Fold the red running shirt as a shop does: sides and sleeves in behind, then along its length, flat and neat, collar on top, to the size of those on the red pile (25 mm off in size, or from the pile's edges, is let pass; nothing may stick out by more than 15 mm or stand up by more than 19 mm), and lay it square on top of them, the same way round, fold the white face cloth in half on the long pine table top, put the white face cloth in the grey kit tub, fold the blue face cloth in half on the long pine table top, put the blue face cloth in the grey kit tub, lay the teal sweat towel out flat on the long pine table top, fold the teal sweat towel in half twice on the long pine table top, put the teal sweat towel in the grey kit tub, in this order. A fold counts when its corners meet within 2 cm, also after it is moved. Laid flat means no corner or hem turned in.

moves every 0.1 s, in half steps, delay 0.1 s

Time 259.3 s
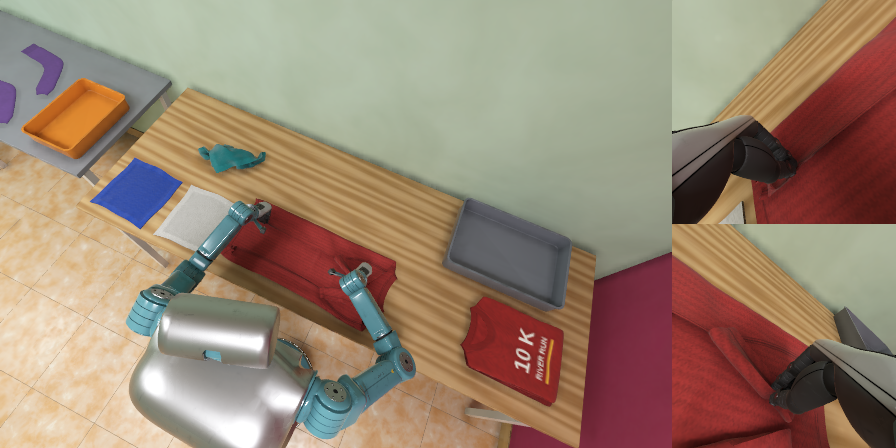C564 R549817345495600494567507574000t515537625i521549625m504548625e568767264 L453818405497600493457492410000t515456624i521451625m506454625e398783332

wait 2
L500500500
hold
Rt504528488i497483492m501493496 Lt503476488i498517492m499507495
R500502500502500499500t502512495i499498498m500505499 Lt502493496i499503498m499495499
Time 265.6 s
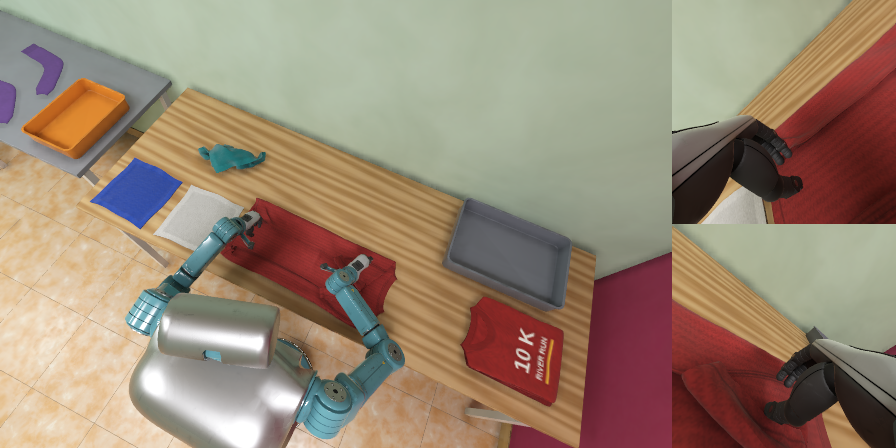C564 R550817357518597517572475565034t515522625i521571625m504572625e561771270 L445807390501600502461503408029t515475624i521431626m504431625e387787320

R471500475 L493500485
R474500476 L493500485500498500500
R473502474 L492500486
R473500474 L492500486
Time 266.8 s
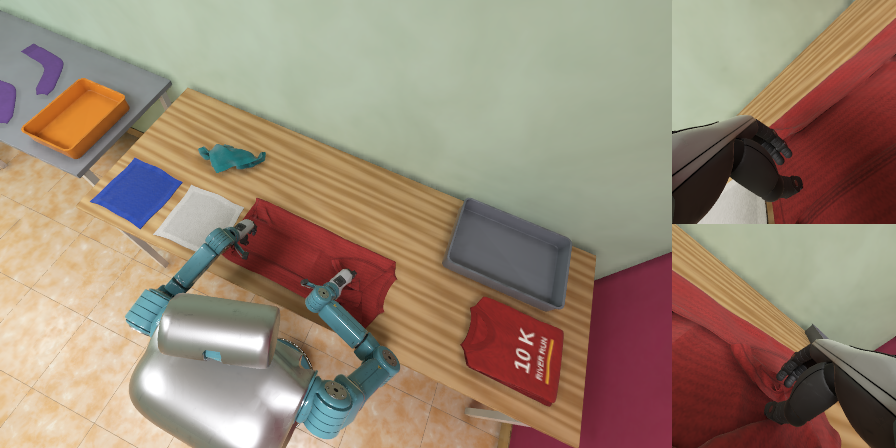C564 R534815342518597517572475565034t515522625i521571625m504572625e558776264 L441807381502600504463504407029t515475624i521431626m504431625e382788312

R491480485497494502500 L495498489503498501500
R496478486495490503500 L495500489
R500474488496486505500 L495500489
R502472487496486505500 L495500491
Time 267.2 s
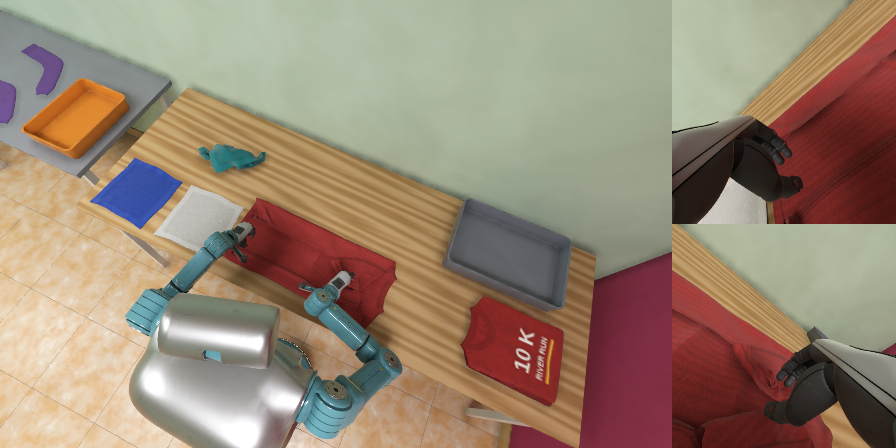C564 R532810339516598515569478569034t515522625i521571625m504572625e559775263 L440807378502600505464505407029t515475624i521431626m504431625e380788309

R503474489497488502500 L496500493
R504476491497488502500 L497500495
R506480494497490502500 L497500495
R507484496499494503500
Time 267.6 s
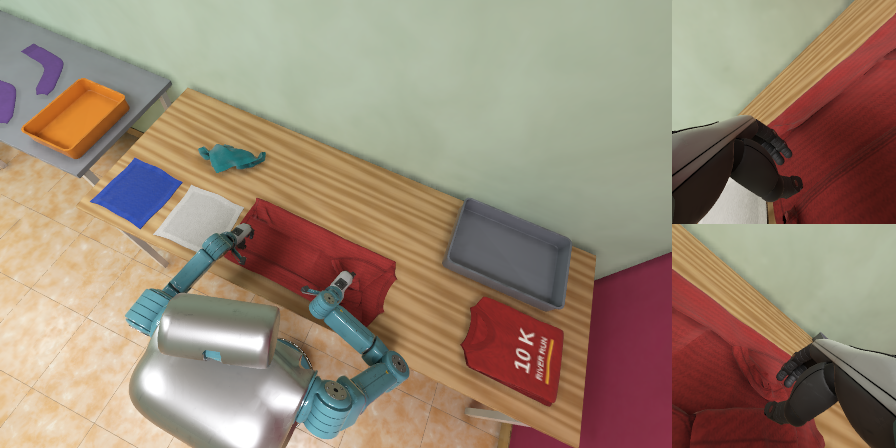C564 R532805336512598514562481576034t515522625i521571625m504572625e564772261 L439806377502600505464505407029t515475624i521431626m504431625e379788308

R505488497498496501500 L499500498
R503492498498498501500 L499500498
hold
hold
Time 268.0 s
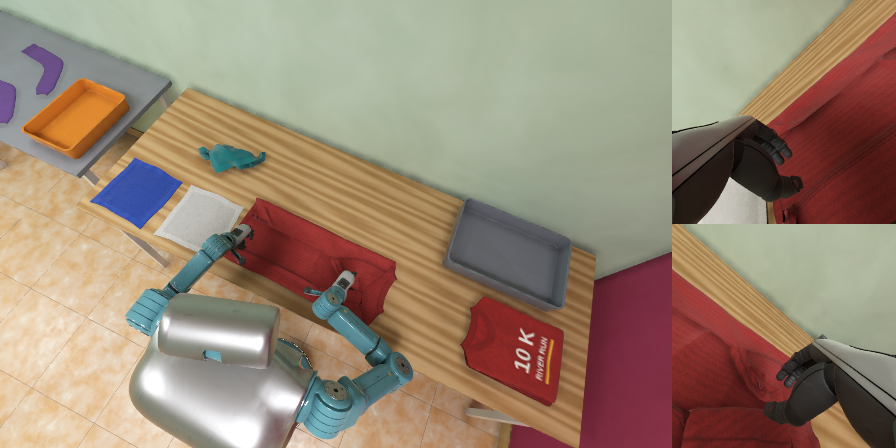C564 R533803336511598514560483578034t515522625i521571625m504572625e566771260 L439807376502600505464505407029t515475624i521431626m504431625e379788307

hold
R505502504t500501500i500499500m500498500e505494504
R509504506498502501500
R519506512498506504500m500499500
R526508517496508505500
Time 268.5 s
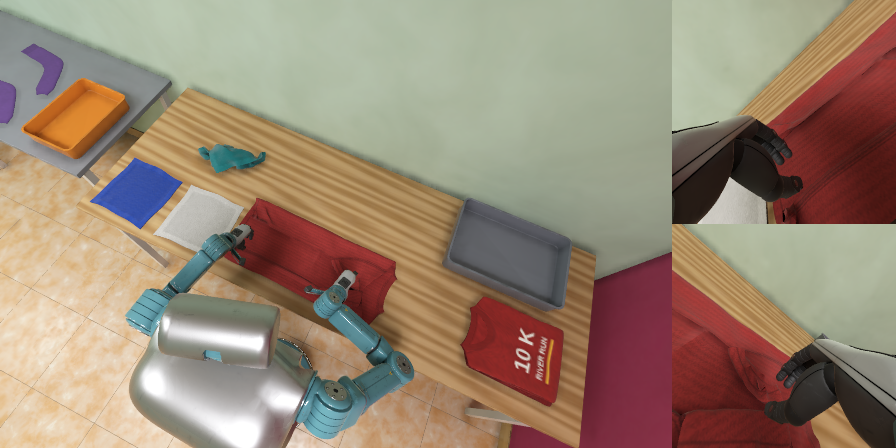C564 R534803337511599513561483578032t515523625i521570625m504570625e567770261 L439807376502600505464505407029t515475624i521431626m504431625e379788307

R534510521494510506500
R539514526494512506500
R542516526492514507500
R539516526492514507500
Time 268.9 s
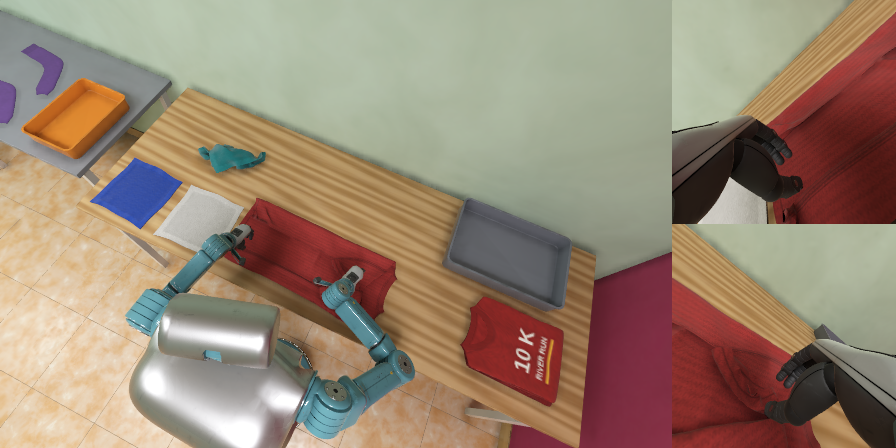C564 R542806341507599508568489573032t515523625i521570625m504570625e567769262 L439807376502600505464505407029t515475624i521431626m504431625e379788307

R532516522492514507500
R525516518492514507500
R515516510492512507500
R508516505496510505500
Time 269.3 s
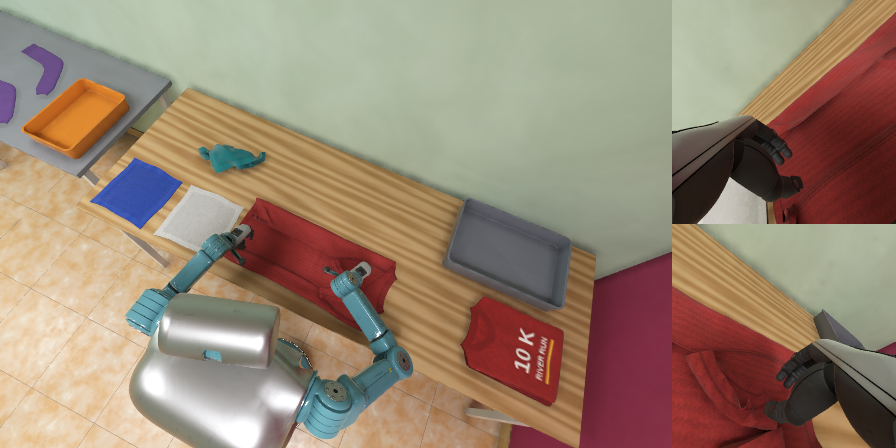C564 R548809345503600502575497567032t515523625i521570625m504570625e566769265 L439807376502600505464505407029t515475624i521431626m504431625e379788307

R503518501
R500518500e500500500
R500518500
R500516500
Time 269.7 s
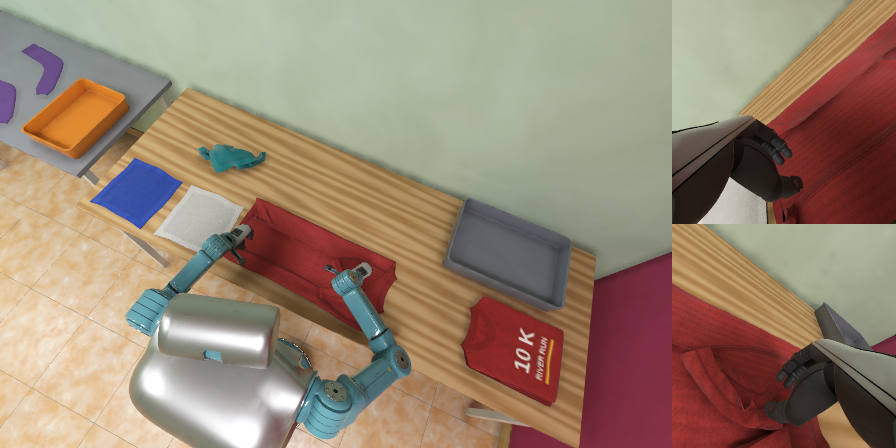C564 R548813346500600500577500563032t515523625i521570625m504570625e565769266 L439807376502600505464505407029t515475624i521431626m504431625e379788307

R500516500
R500516500
R500514500
R499510498
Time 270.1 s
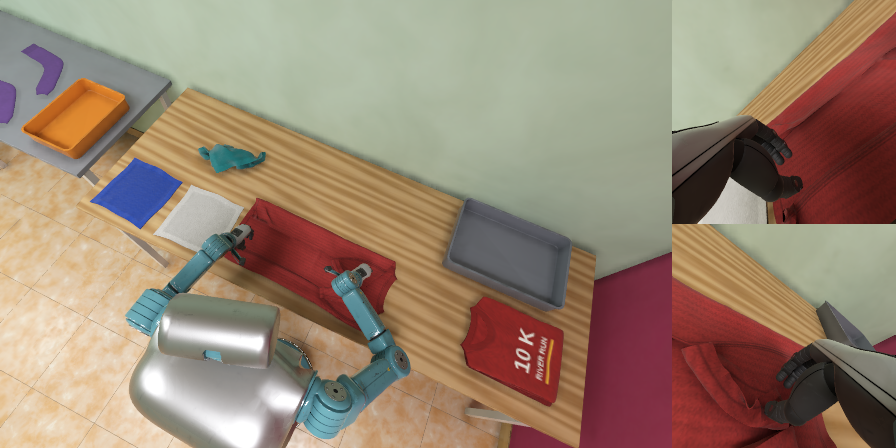C564 R549816346500600500577500563032t515523625i521570625m504570625e564770265 L439807376502600505464505407029t515475624i521431626m504431625e379788307

R500506500
R500504500
hold
hold
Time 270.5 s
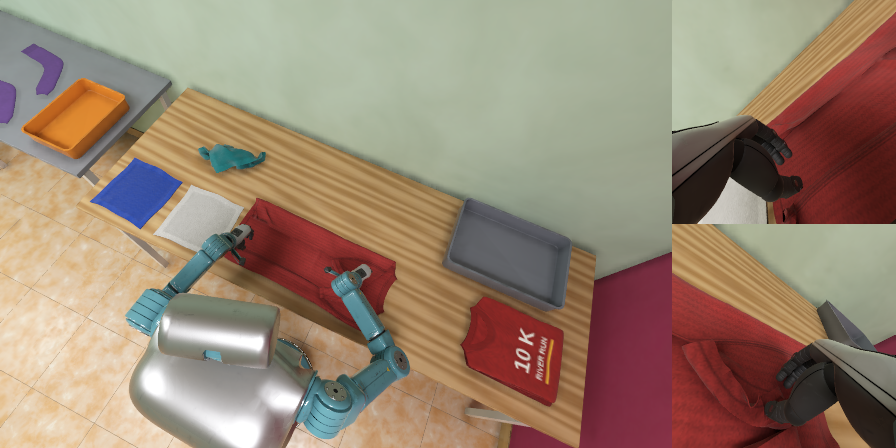C564 R549818346501600500577500563032t515523625i521570625m504570625e564771265 L439807376502600505464505407029t515475624i521431626m504431625e379788307

hold
R500502500t500506500i500495500m500495500
hold
R499504498t500506500i500495500m500495500
Rt500505500i500495500m500495500
R496502498t500505500i500495500m500495500
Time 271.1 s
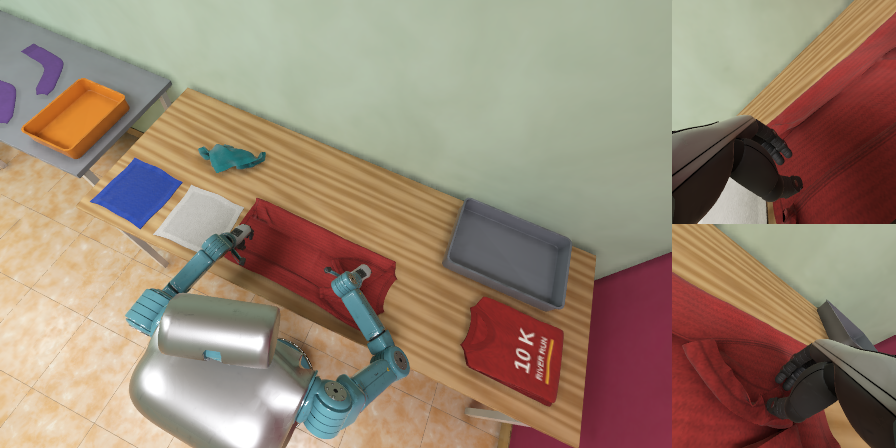C564 R549818346501600500577500563023t515528625i521566625m504566625e564771265 L439807376502600505464505407029t515475624i521431626m504431625e379788307

R496500498t500505500i500494500m500494500
R496500498t500505500i500494500m500494500
R496500498t500506500i500494500m500494500
R495500496t500506500i500494500m500494500
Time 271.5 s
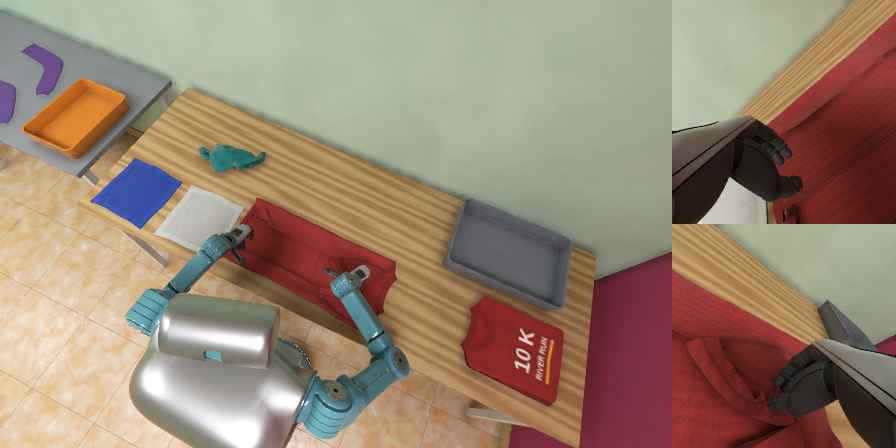C564 R548818345500600500577500563009t515535625i521559626m504558626e564771264 L439807376502600505464505407029t515475624i521431626m504431625e379788307

R495500496t500506500i500494500m500494500
R496500498t500506499i500494499m500494499
Rt500508499i500492498m500494499
Rt500506499i499496499m500498499
